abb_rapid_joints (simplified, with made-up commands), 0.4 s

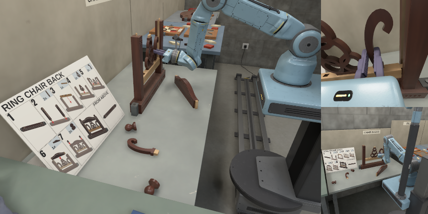R joints -2 63 -13 109 36 -113 -129, 708 -62 202, 98 0 18, 1 -100 -4, 13. Torso joints 514. Base. Camera 386 1045 573, 22 -82 -53, -96 -27 1
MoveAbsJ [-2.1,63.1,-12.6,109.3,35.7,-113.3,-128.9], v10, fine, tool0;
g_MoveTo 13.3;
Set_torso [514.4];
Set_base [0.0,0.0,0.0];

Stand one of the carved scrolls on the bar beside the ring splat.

MoveAbsJ [-1.9,64.2,-12.3,108.7,36.2,-114.0,-128.7], v30, fine, tool0;
g_MoveTo 0.0;
